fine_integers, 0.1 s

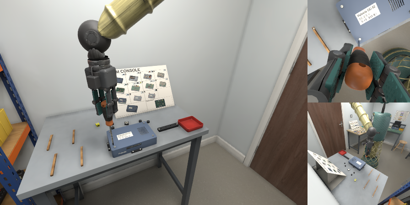R 735 -126 228, 0 -1 -100, -94 -33 0, 31. Base. Camera 329 110 472, 57 -70 -44, -77 -63 1
73544,-12631,22846,25569,-18112,141,3083,0,0,0

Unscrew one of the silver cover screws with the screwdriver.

73545,-12791,22871,25605,-18096,99,2161,-2,0,-1
